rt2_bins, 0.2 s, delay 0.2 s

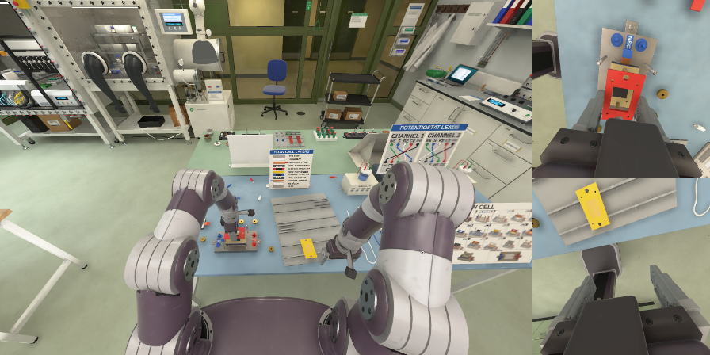R 288 -262 186, 1 0 -100, 0 -100 0, 94. L 456 143 103, 1 0 -100, 100 1 1, 55. Base. Camera 25 -2 868, 72 -1 -69, -1 -100 0

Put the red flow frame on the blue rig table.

0 128 128 128 128 128 128 0 154 146 129 128 128 128 112 128 128 128
